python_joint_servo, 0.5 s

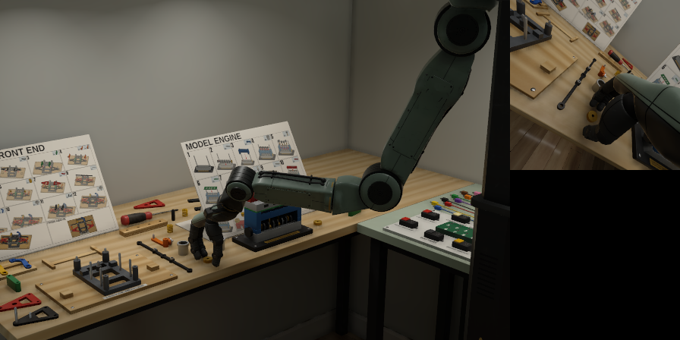R joints -37 17 77 -24 -64 42, 600 320 839, 0 0 -100, 100 0 0, 46, tips 20 22 149, 31 87 150, 8 88 150, -14 50 73. Torso joints 748. Base. Camera -926 1419 1648, 74 -61 -29, -64 -77 0
arm.servo_j([-0.647, 0.296, 1.338, -0.413, -1.125, 0.728])
arm.gripper.move(0.046)
arm.move_thumb(0.020, 0.022, 0.149)
arm.move_index(0.031, 0.087, 0.150)
arm.move_middle(0.008, 0.088, 0.150)
arm.move_ring(-0.014, 0.050, 0.073)
torso.move(0.748)
base.move(0.000, 0.000, 0.000)

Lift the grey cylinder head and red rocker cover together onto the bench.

arm.servo_j([-0.647, 0.296, 1.337, -0.414, -1.124, 0.728])
arm.gripper.move(0.070)
arm.move_thumb(0.019, 0.011, 0.149)
arm.move_index(0.031, 0.101, 0.150)
arm.move_middle(0.008, 0.101, 0.150)
arm.move_ring(-0.014, 0.048, 0.080)
